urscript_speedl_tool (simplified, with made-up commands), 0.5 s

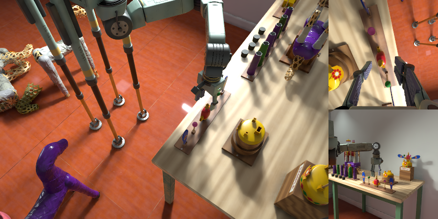R 149 751 526, 0 100 0, -62 0 78, 58. Base. Camera 882, -2 84 55, 100 2 0

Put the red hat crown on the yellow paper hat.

speedl(in_tool([-0.008, -0.012, 0.085, -0.01, 0.00, -0.48]), a=5)
rq_move(132)
set_base([0.000, 0.000, 0.000])
